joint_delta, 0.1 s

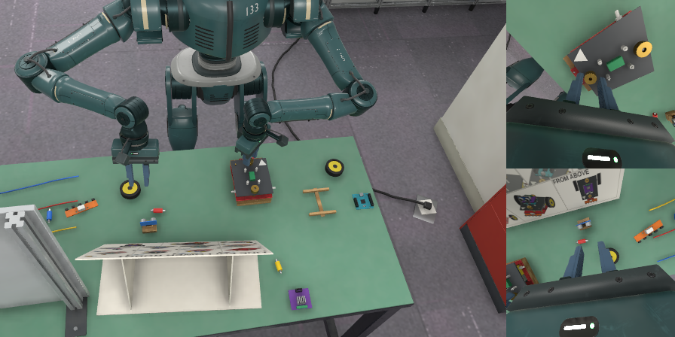R joints 61 63 -62 122 -117 89 60, 444 -273 156, 31 -4 -95, -10 -99 1, 28. L joints 67 25 -84 114 -110 95 132, 355 47 85, -1 0 -100, 71 -70 -1, 28. Torso joints 452. Base. Camera 1108 -184 1194, -53 17 -83, 17 98 9

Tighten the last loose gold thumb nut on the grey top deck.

R500500500500500499500500 L466498526497474517745500 B500500500
